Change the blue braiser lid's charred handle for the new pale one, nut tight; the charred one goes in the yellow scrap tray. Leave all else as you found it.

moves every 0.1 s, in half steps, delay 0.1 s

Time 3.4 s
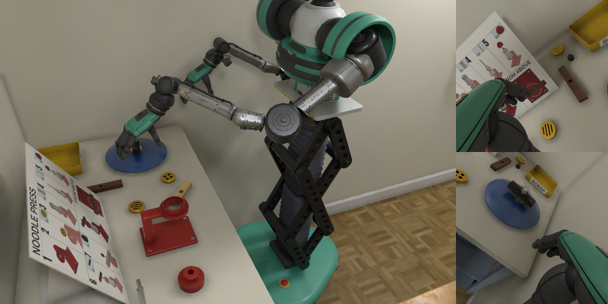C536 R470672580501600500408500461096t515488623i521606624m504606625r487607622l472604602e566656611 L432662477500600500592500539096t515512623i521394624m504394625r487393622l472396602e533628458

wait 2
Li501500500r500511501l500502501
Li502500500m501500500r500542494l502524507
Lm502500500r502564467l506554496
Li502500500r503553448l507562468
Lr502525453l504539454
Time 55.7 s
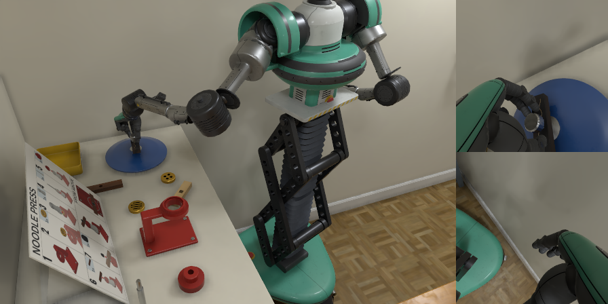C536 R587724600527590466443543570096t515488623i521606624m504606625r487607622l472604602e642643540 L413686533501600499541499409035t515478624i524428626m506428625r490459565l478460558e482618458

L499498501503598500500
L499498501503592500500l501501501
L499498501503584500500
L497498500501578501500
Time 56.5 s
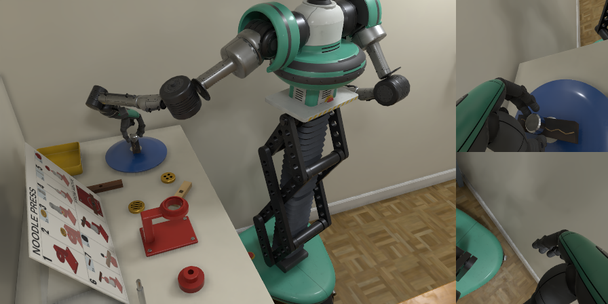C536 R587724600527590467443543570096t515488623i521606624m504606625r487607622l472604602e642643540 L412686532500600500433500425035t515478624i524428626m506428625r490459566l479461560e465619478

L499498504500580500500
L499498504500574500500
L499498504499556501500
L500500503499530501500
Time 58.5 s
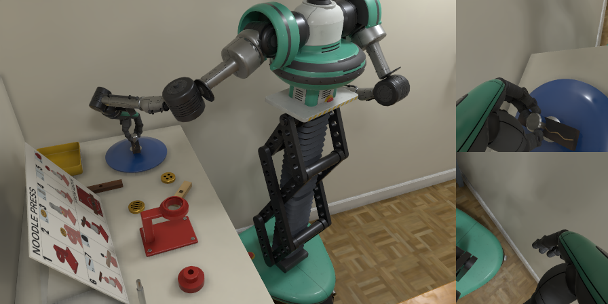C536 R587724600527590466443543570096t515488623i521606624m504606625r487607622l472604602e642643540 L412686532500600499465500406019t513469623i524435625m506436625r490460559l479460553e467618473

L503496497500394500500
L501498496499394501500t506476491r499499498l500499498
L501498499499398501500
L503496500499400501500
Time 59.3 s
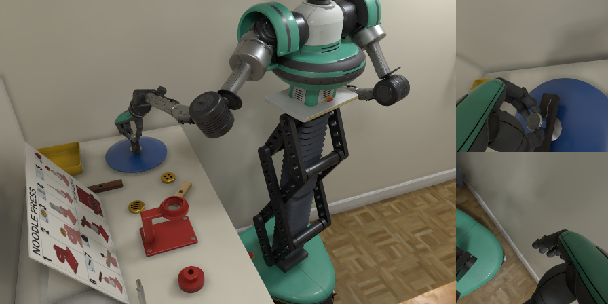C536 R587724600527590466443543570096t515488623i521606624m504606625r487607622l472604602e642643540 L412686532501600500589499454019t515469623i524434625m505436624r490458556l478458551e487620456

L499496504499394501500
L499496504497394500500
L499496504497394500500
L497498506497394500500
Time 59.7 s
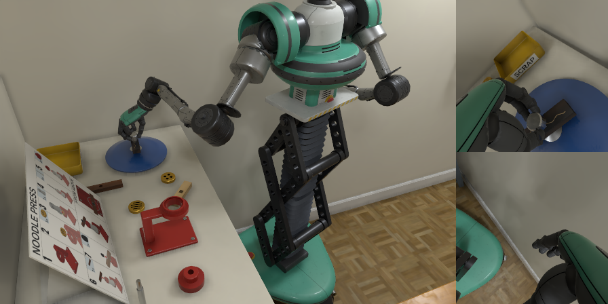C536 R587724600527590467443543570096t515488623i521606624m504606625r487607622l472604602e642643540 L412685532500600501593499537019t516469624i523434625m505436624r490457556l478458551e485638471

L497498506497396500500
L497496506497414500500
L499498504497454500500
L499498504499486499500
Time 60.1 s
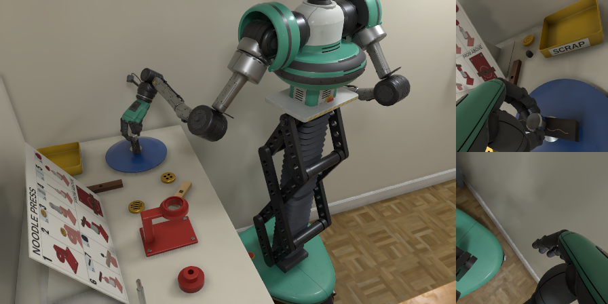C536 R587724600527590466443543570096t515488623i521606624m504606625r487607622l472604602e642643540 L412685533500600500558500582019t515469623i523434625m505436624r490457556l478458551e482646488

Lt503477491
L500498503500500500500
L500496503t502476491i499514496
L500492503
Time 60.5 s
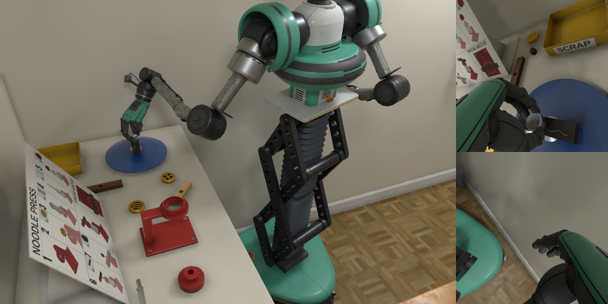C536 R587724599527590467443543570096t515488623i521606624m504606625r487607622l472604602e642643540 L412685533500600500557500582019t515469623i523434625m505436624r490457556l478458551e482646489

L499488501
L499486501
L500488503
hold
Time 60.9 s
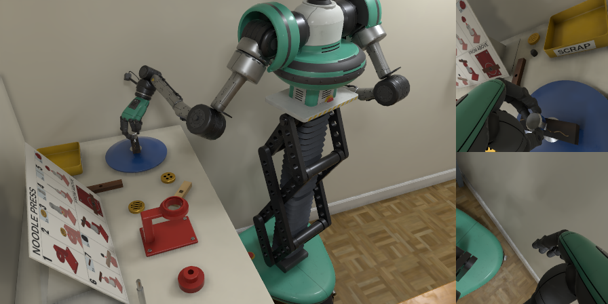C536 R587724600527590466443543570096t515488623i521606624m504606625r487607622l472604602e642643540 L412683533500600500557500582018t514469623i525435625m505436624r490457556l478458551e481646489

L500498500
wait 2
L500494500
L500480500
L501472493500506500500
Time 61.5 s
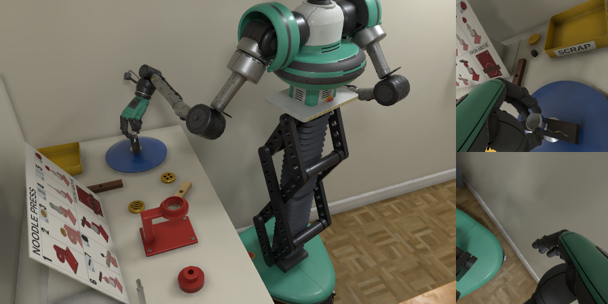C536 R587724600527590466443543570096t515488623i521606624m504606625r487607622l472604602e642643540 L412682533500600500557500582018t514469623i525435625m505436624r490457556l478458551e481645489

L505474480500514500500
L508486467500524500500
L508496456500532500500
L510502450500536500500
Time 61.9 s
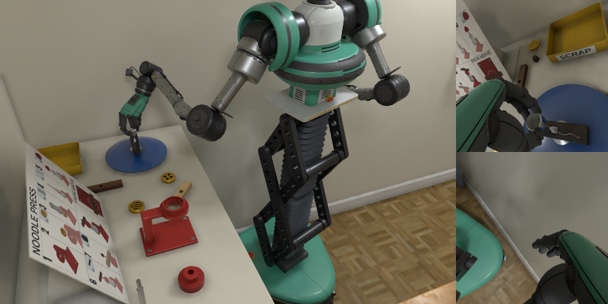C536 R587724600527590466443543570096t515488623i521606624m504606625r487607622l472604602e642643540 L413678528500600500567500574018t514469623i525435625m505436624r490457556l478458551e484643479

L510504450500536500500
L509504451500536500500
L509504451500536500500
L510504450500536500500
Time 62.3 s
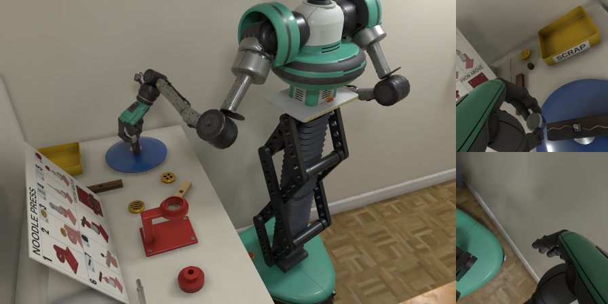C536 R587724600527590466443543570096t515488623i521606624m504606625r487607622l472604602e642643540 L415679518500600500584500554018t514469623i525435625m505436624r490457556l478458551e494638465

L510504450500536500500
L510504450501536501500
L510504450501536501500
L510504450500536500500
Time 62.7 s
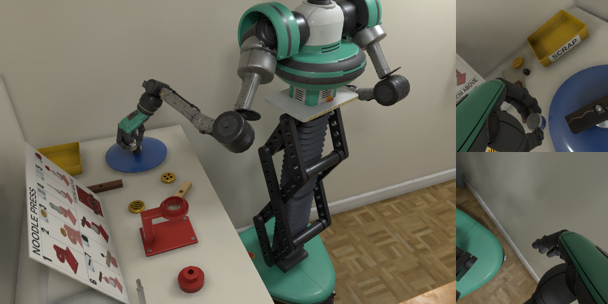C536 R587724600527590466443543570096t515488623i521606624m504606625r487607622l472604602e642643540 L417680508500600500596500529018t514469623i525435625m505436624r490457556l478458551e506634456

L510502453500536500500
L510508453500536500500
L509522451500536500500
L508544459501530501500
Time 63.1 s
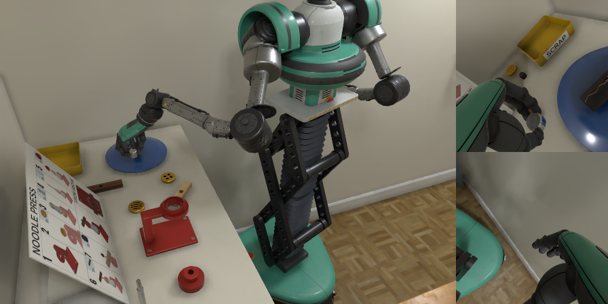C536 R587724600527590466443543570096t515488623i521606624m504606625r487607622l472604602e642643540 L419681499500600500600500506018t514469623i525435625m505436624r490457556l478458551e513629451

L506574473501518501500
L504588487500510500500
L501578496
L501558501
